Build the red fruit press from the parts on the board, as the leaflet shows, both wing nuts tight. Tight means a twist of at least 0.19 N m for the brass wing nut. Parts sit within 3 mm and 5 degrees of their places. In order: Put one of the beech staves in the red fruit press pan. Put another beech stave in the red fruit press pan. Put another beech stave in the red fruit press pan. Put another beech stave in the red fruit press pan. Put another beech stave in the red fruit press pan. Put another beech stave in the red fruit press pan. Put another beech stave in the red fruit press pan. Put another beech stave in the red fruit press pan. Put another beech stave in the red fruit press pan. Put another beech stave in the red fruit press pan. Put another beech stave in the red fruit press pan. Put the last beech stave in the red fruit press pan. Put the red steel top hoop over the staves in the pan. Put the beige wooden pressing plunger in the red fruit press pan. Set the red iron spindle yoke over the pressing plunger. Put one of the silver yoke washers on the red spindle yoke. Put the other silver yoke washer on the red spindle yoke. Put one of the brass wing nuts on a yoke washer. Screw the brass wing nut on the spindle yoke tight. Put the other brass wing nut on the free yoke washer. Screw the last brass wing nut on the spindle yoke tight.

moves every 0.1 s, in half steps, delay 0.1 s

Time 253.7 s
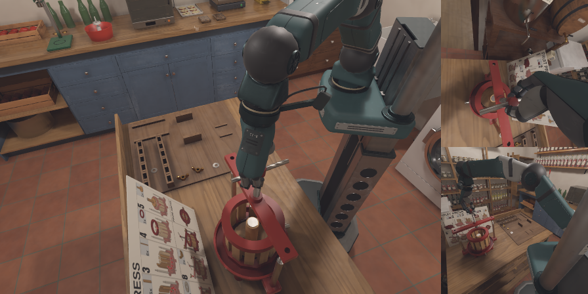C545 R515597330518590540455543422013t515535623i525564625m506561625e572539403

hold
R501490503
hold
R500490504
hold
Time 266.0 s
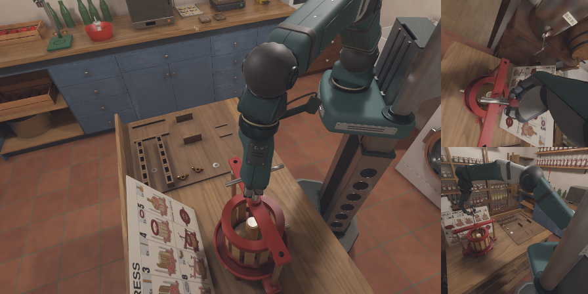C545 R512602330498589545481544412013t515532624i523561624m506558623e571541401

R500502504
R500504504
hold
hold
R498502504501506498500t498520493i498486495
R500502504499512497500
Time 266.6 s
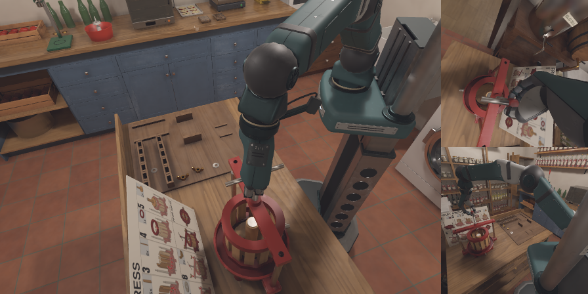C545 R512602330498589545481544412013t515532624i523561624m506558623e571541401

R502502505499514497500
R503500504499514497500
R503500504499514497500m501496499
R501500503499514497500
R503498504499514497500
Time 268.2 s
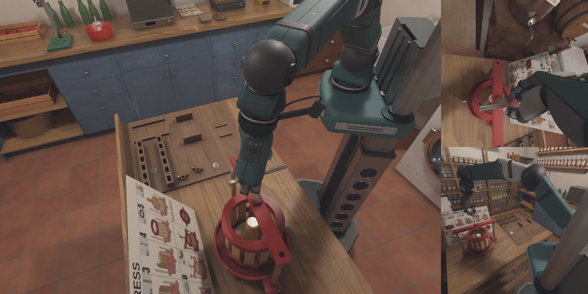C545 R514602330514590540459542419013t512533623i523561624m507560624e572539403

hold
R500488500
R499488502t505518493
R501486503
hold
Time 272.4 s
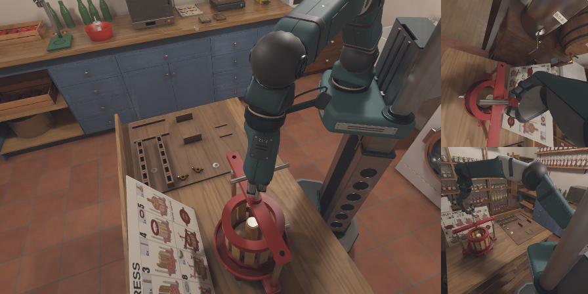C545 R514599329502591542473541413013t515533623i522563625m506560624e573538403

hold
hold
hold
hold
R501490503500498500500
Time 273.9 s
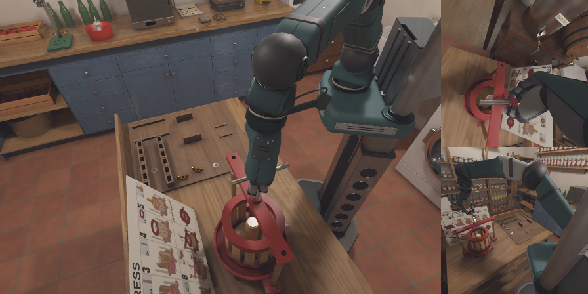C545 R514599329500591542475541412013t515533623i522562625m506559624e573538403

hold
hold
hold
hold
hold
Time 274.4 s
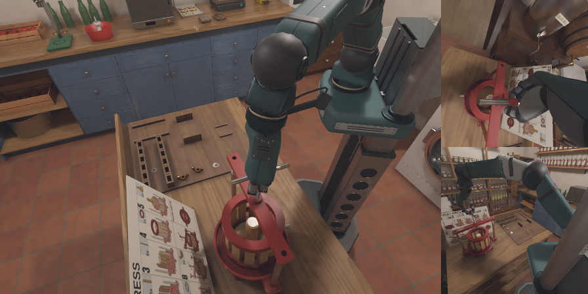C545 R514599329500591542475541412013t515533623i522562625m506559623e573538403

hold
hold
hold
R501494503t501517494i499484493m500493496
R501496503
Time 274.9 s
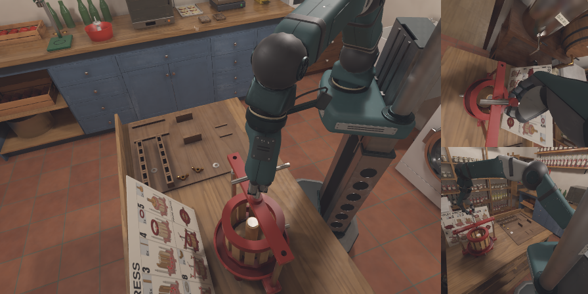C545 R514599329500591542475541412013t515533623i522562625m506559623e573538403

R500496500500498500500
R502496501
R502496501
hold
R501494503
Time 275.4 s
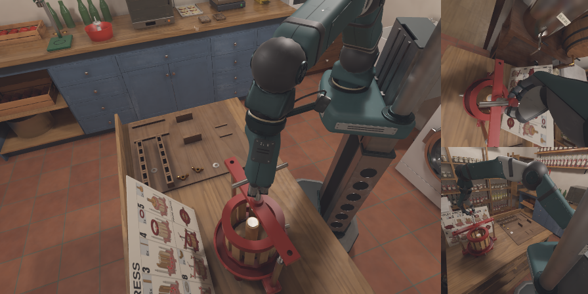C545 R514601329500591542475541412013t514533623i524562624m506559623e573538403

hold
hold
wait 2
R499492502
R499492502500502500500
hold
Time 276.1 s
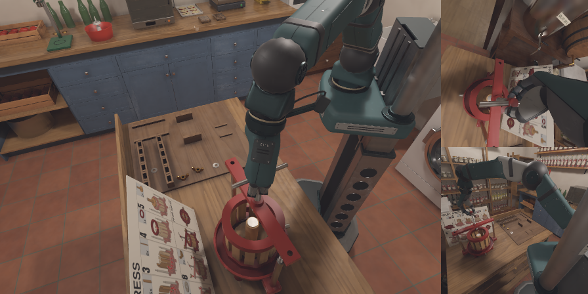C545 R514601329500591542475541412013t514533624i524562624m506559623e573538403

R498492504500504500500t503517494m500494498
R498490504500504500500
R497490505501504498500
R497490505501504498500
R498492504500504500500
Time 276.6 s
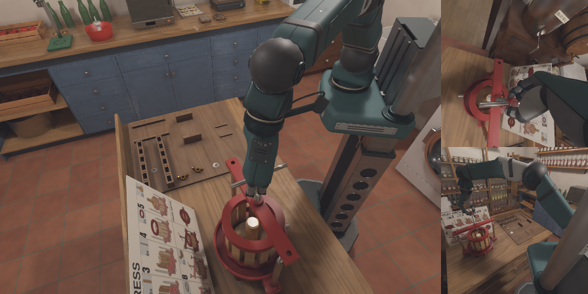C545 R514601329502591542473541413013t514533623i524562624m506559623e573538403

R501492503500504500500
hold
R501490503
hold
hold
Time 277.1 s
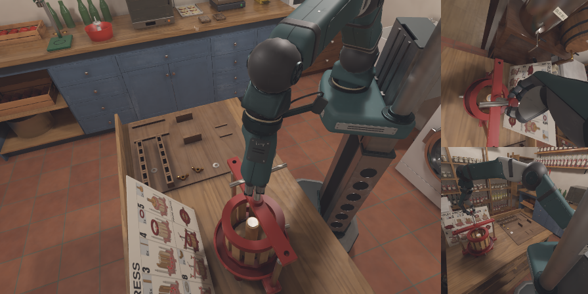C545 R513601329503591542471541414013t514533623i524562624m506559623e573538403

hold
hold
hold
hold
hold
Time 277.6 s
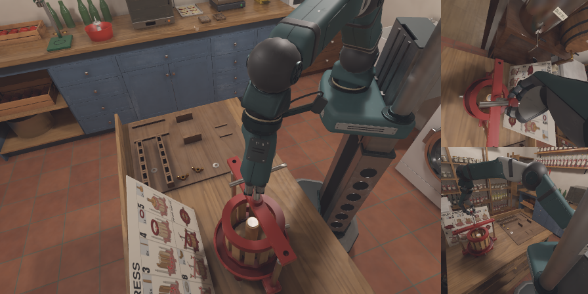C545 R513601330503591542471541414013t514533624i524562624m506559623e573538403

hold
R501492503500502500500
hold
R498490504
Rt504518494i497484493
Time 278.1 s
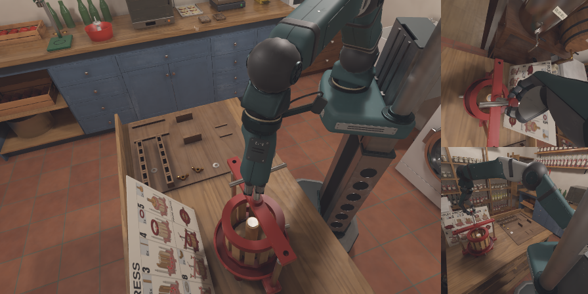C545 R513601330504591542470541414013t514533624i524562624m506559623e573538403

R498492504500502500500
R498492504
hold
hold
R500490504500502500500
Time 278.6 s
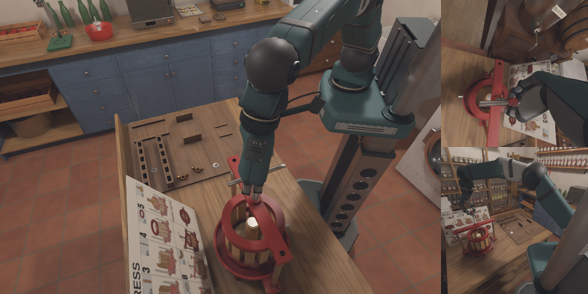C545 R513601330504591542469541414012t515533624i524562624m506559624e572538403

hold
hold
hold
hold
hold
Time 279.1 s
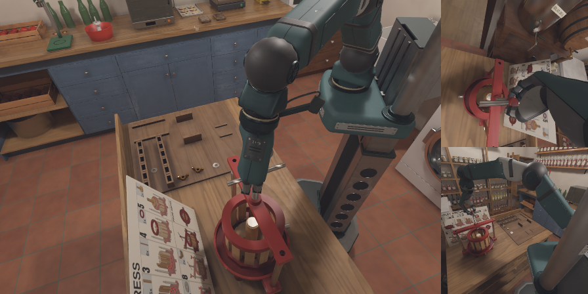C545 R512601330505591542469541414012t515533624i524562624m506559624e572538403

hold
hold
hold
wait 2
R500490500
R501490498500498500500
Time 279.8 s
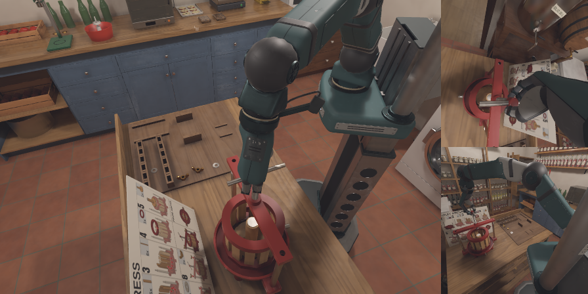C545 R512601330505591542469541414012t515533624i524562624m506559624e572538403

hold
hold
hold
R504494502
hold
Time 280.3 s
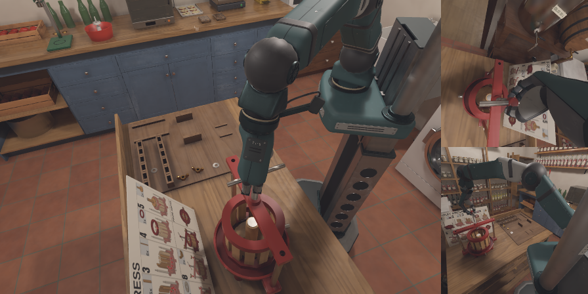C545 R512601330504591542470541414012t515533624i524562624m506559624e572539403

R502494501
hold
R501494503
hold
hold
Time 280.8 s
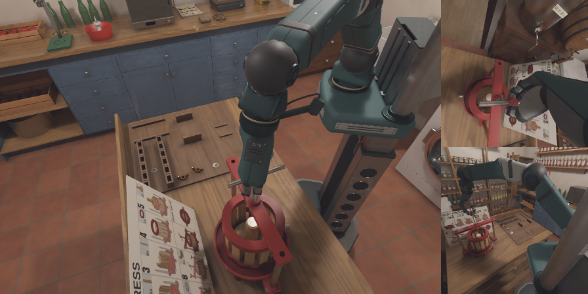C545 R512602330504591542470541414012t515533624i524562624m506559624e572539403

hold
hold
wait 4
R502492501
R502494501
R502494501
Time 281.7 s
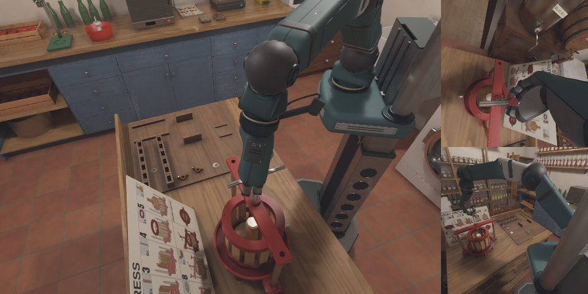C545 R512602330504591542470541414012t515533624i524562624m506559624e572539403

R502494501
R502494501
R502494501
R502494501
R502496501
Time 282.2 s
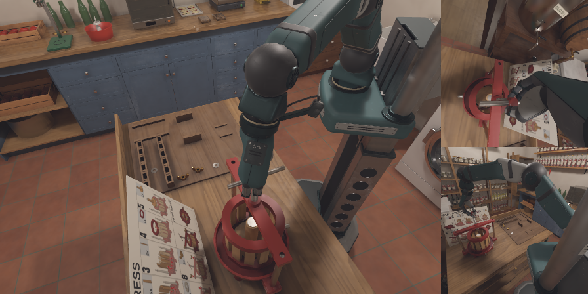C545 R513603330504591542470541414012t515533624i524562624m506559624e572539403

R502496501
hold
hold
R501492503
hold
hold
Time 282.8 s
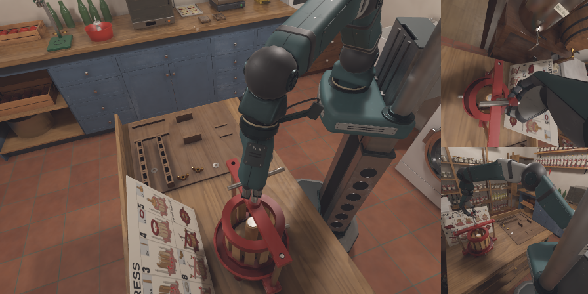C545 R512604330504591542470541414012t515533624i524562624m506559624e572539403

R503494504
R504500505
R503502506
R502504505
R502504505
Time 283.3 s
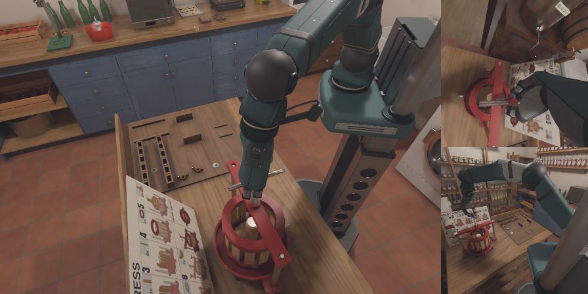C545 R513606330504591542470541414012t515533624i524562624m506559624e572538403

R503506504
R503506504
R503506504500500500500
hold
R501500503
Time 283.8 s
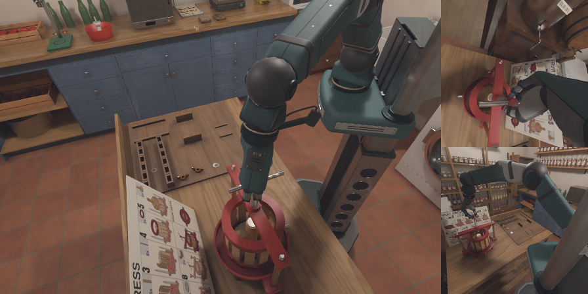C545 R513609331504591541469540414012t515533624i524562624m506559623e572538403

hold
Ri497484494m500496498
R500508504t503514496i498488496m500497499
Rt501505499i499496499m500499500
R500506504t500499500i500501500m500501500
Rt500497500i500504500m500503500
Rt500496500i500505500m500505500
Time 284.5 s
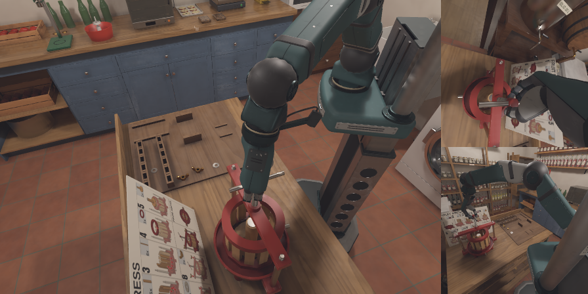C545 R513609331504591541469540414014t514531624i524562624m506559623e572538403

Rt501482500i501518501m500521501
Rt501481500i501524501
Ri500519501m500517501
Ri499505501m500508501
hold
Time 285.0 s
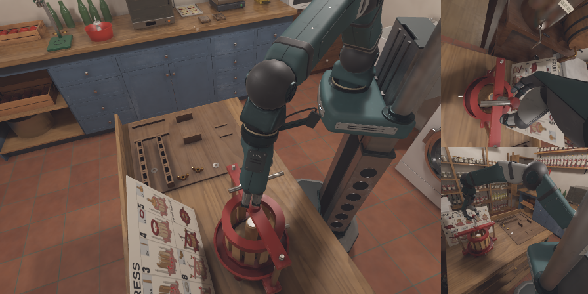C545 R513610331504591542469541414055t515513624i525586625m506579624e572538403

hold
hold
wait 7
R500498500500498500500
R500496500499496502500
R500494500499494502500
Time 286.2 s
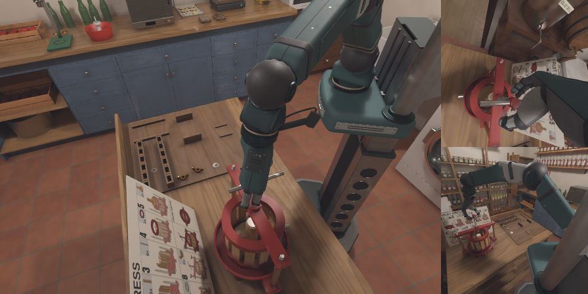C545 R513610331504591542470541414058t515510624i524584626m506583625e572538403

R502494501
R502496501502496501500
R500492500502494501500
R500476500
R502456501
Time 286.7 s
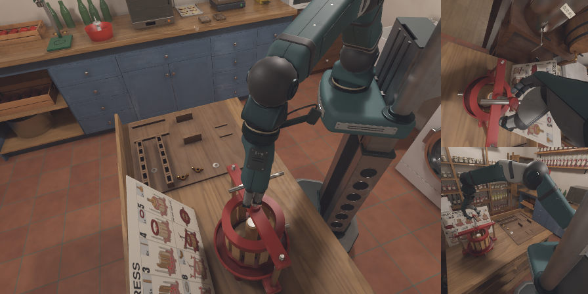C545 R513608331501591542474541413058t515510624i524584626m506583625e573538404

R502440501
R500436500
R500458500
hold
hold
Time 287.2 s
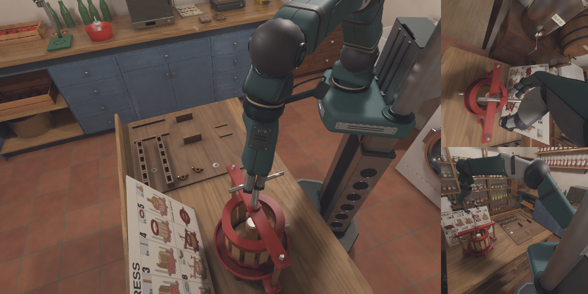C545 R513595331500591542474541412058t515510624i524584626m506583625e573537404

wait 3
R498500499
R497502496
hold
R500500500
hold
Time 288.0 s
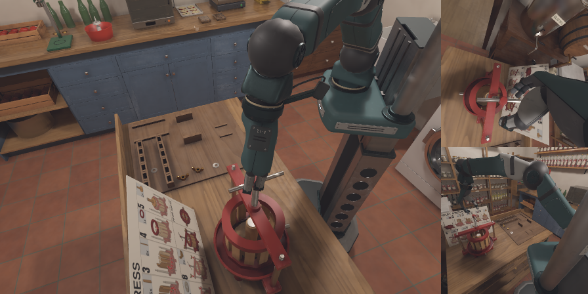C545 R513595331500591542474541413058t515510624i524584626m506583625e573538404

hold
Rt500498501i500502500m500498499
Rt500492501i498509501m499483492
Rt500485501i495516500m499467475
Rt500482499i493515499m500465458
Rt500485498i494513497m501478459
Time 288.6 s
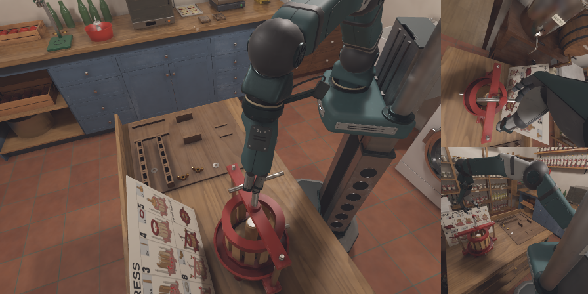C545 R513595331500591542474541413063t515499626i521596627m505558610e573538404

Ri496507498
hold
Rm500500496
R501500503500502500500t500506501i500497501m500500498
R493506521497510501500t500516501i500487501
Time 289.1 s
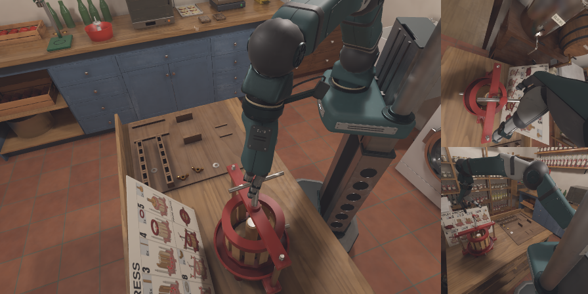C545 R513595331500591542474541413071t515488623i516604624m506544575e573538404

R485512544492520502500t500516499
R480516562489528503500t500513495i500489498
R478516570489530503500t500510488i500490488
R476518569489532503500t500511484i500488482
R476520566487532502500t501510487i501490485
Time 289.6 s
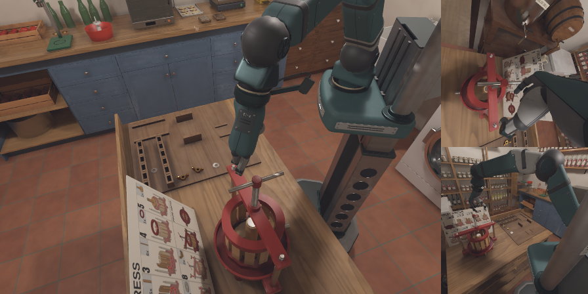C545 R509599344507594534454533418039t516510617i516584619m506544574e576529414

R476520569486532504500i501491492
R476518569486532504500i500496498
R476518569487532502500t500503499
R476518569489530503500t500504499i500498499m500500499
R476518569488530505500t500502500i500498500m500499500
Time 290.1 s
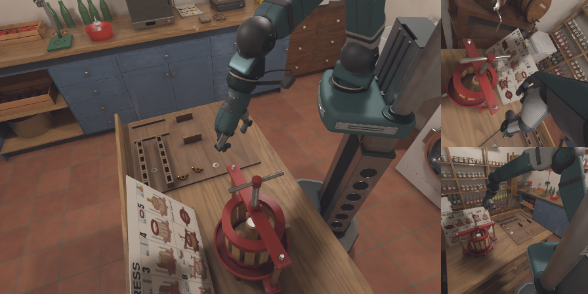C545 R503605361513597519430522432025t516519606i516574607m506544574e580522425

R476520569486532504500t500502499i501497499
R476524569486532504500t500500501i500499500m500500501
R475528568486530504500t500501500i500498500m500501500
R475536568488530505500i499501501
R476544569486532504500i500501501
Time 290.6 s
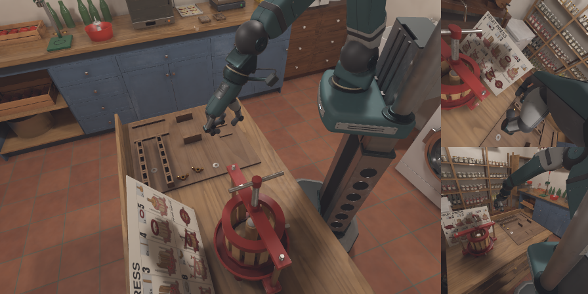C545 R497612378512599503412512453021t516521606i517571607m506544574e583519434

R476556569486532504500
R477568567488530505500
R479578559488526505500
R483586552491522504500
R485592544493518505500
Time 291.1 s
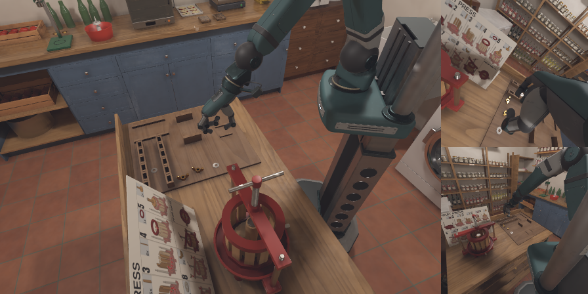C545 R492629394507599488402504478022t516522606i517572608m506544574e579520437

R485594540493516505500
R489596537494516503500
R490596535494516503500
R490596535494514503500
R488596535494514503500
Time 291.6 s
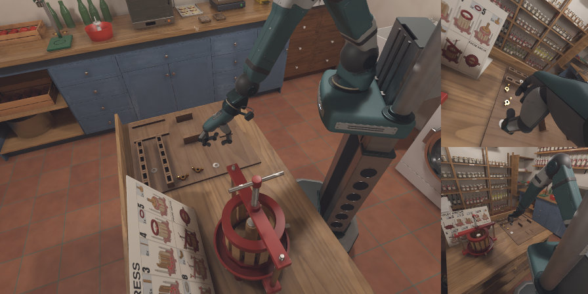C545 R488655403502598481400500493022t516522606i517573608m506544574e563529434

R489592533494514503500
R490590531494514503500
R493580521495510504500
R496566512
R499540506
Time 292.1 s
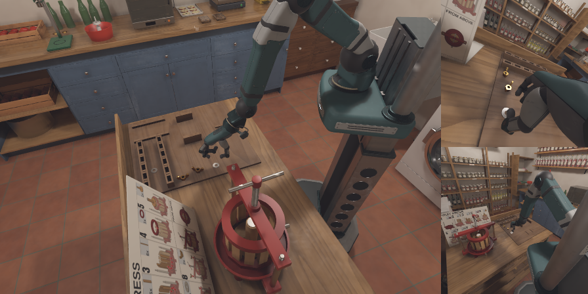C545 R486679410497597476400498504022t516522606i517573608m506544574e546545433

hold
hold
hold
R500500500
hold
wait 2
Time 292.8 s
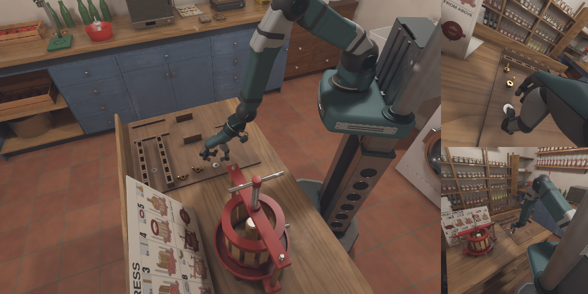C545 R486682410496597476400497504022t516522606i517573608m506544574e543549433

hold
R502518501
R502536501
R502542501
R500536500
R500520500
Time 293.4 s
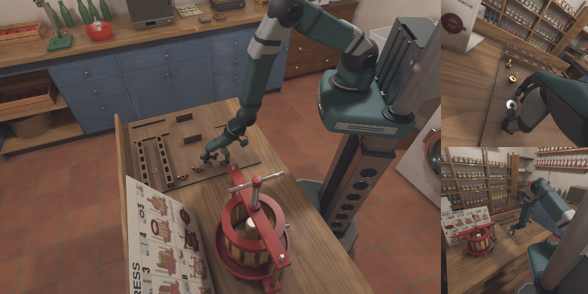C545 R486688410497597476400498504022t516522606i517573608m506544574e540554432

hold
Rt500499501
hold
Rt500504502i500495500
Rt500504501
Ri500495500
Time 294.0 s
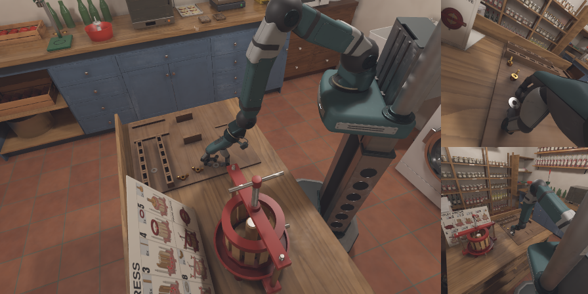C545 R486690410497597476400498504021t517522605i517572608m506544574e539556431

Ri501495500
Ri501495500
R499506502t501503501i501495500
Rt500498501i501495500
Ri500495500
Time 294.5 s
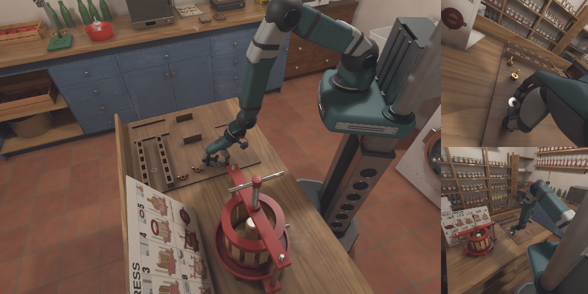C545 R486690410497597476400498504014t517525606i518564608m506544574e539556432

Ri500495500
Rt499499501i499499500
Rt499502501i500498499
Rt500504500i501497498m500500497
hold
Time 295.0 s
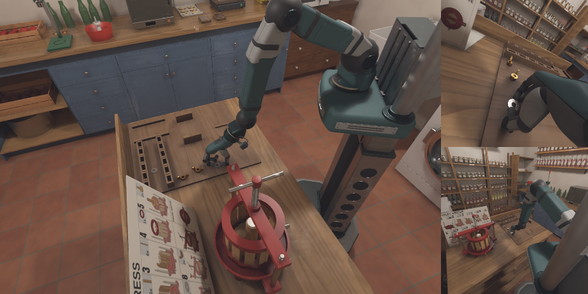C545 R486690410497597476400497504013t517524606i518560608m506544574e539556432

Rm500500497
Rm500500497
Rm500500497
hold
Rm500500497
R498498499
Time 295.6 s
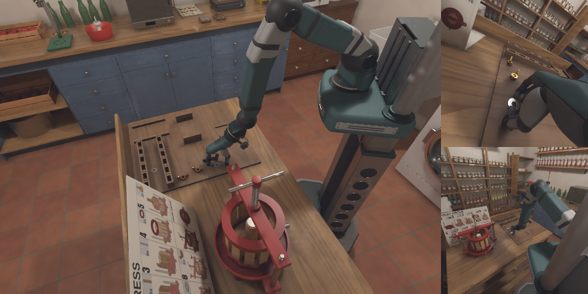C545 R486690411497597476400497504012t518526606i518561609m506544569e539556432

R498490499
R497484501m500500498
R501480503t498501499i500496498m500500499
R502482501m500500501
R500478500
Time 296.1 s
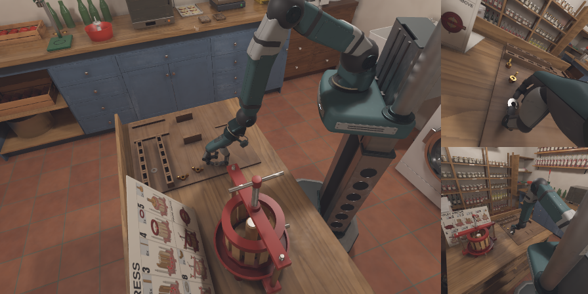C545 R486687411496597476400497504012t518526607i518561608m506544565e541553432

R500460496t500501499
R502442492500498500500
R509428475500494500500
R516422458500490500500
R518418446500488500500
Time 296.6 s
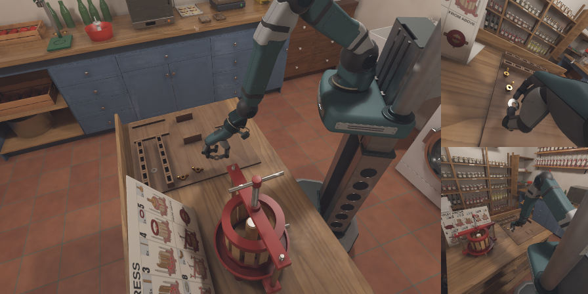C545 R487675408497597476400497502012t517526607i518561608m506544567e548543432

R522418439501486498500
R523420435499486497500m500500501
R524420431498486499500
R524422429500484500500t500502498m500500499
R524424429500484500500t499503498i501496498
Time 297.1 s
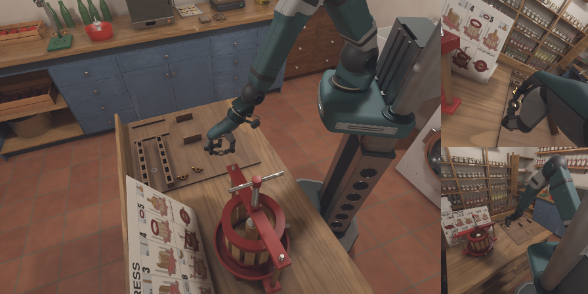C545 R492653392500597476401497490012t517526607i518561608m506544568e564529431

R524426426500484500500m500500498
R525428425500484500500m500500498
R527428421498484499500
R528428422498484499500
R528428422500484500500
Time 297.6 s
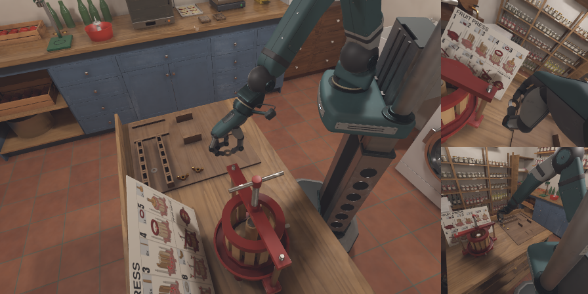C545 R498633373503597476403497475011t517527606i518561608m506544565e578522430

R528430422500484500500
R528432422500486500500
R528430422498486499500
R528430422500486500500
R529432420500486500500
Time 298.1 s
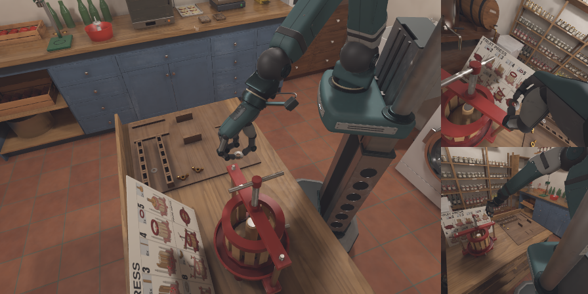C545 R505613353507597477408497461011t517527606i518561608m506544565e585519429

R529438416500486500500
R531448412500484500500
R534468407500484500500
R536490404498484499500
R534520407498486499500
